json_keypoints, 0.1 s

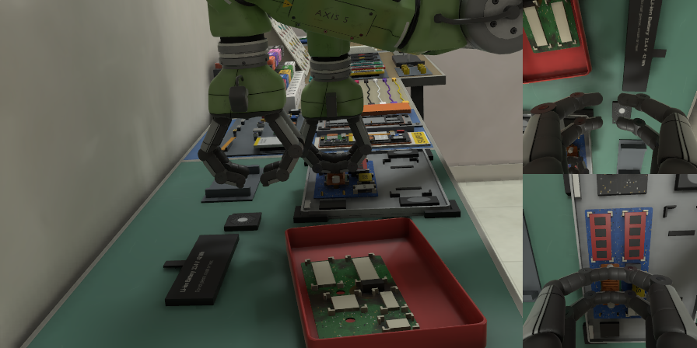R 430 67 28, 1 -10 -100, -100 2 -1, 0, tips 18 -6 129, 18 3 129, -18 5 130, -18 -5 130. L 529 269 77, 0 0 -100, 100 -1 0, 18, tips 18 17 131, 18 -17 130, -18 -17 130, -18 17 130. Base. Camera 419 1044 324, 12 -95 -29, -99 -10 -8
{"right": {"points": [429.4, 79.2, 147.1, 440.2, 67.2, 27.8, 420.2, 67.5, 27.6], "thumb": [18.2, -6.4, 129.3], "index": [18.4, 3.2, 129.4], "middle": [-18.4, 5.0, 129.7], "ring": [-18.4, -4.7, 129.9]}, "left": {"points": [528.7, 268.6, 196.7, 547.7, 268.3, 76.7, 510.0, 268.8, 76.6], "thumb": [18.4, 16.8, 130.6], "index": [18.4, -17.0, 130.3], "middle": [-18.4, -16.8, 130.4], "ring": [-18.4, 17.2, 130.5]}, "base": [0.0, 0.0, 0.000]}

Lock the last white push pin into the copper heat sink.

{"right": {"points": [427.6, 75.7, 136.7, 437.6, 64.8, 17.2, 417.6, 65.2, 17.2], "thumb": [18.2, -1.4, 125.3], "index": [18.4, -5.8, 123.4], "middle": [-18.4, -6.0, 122.6], "ring": [-18.4, 6.3, 122.9]}, "left": {"points": [528.7, 268.5, 196.3, 548.0, 268.2, 76.3, 509.8, 268.7, 76.3], "thumb": [18.4, 16.7, 130.6], "index": [18.4, -17.3, 130.1], "middle": [-18.4, -16.9, 130.3], "ring": [-18.4, 16.9, 130.4]}, "base": [0.1, -0.1, 0.000]}
